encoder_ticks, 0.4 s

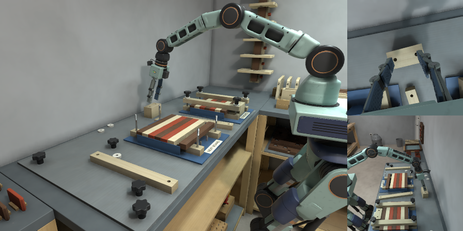R joints 5 59 -4 56 5 50 -7, 759 -88 114, 27 -2 -96, -5 -100 1, 59. Torso joints 365. Base. Camera 182 914 401, 39 -86 -32, -91 -41 0
2109,2716,2004,2685,2109,2611,1971,59,365,0,0,2048

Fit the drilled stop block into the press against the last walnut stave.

2114,2734,2009,2684,2113,2592,1967,116,365,0,0,2048
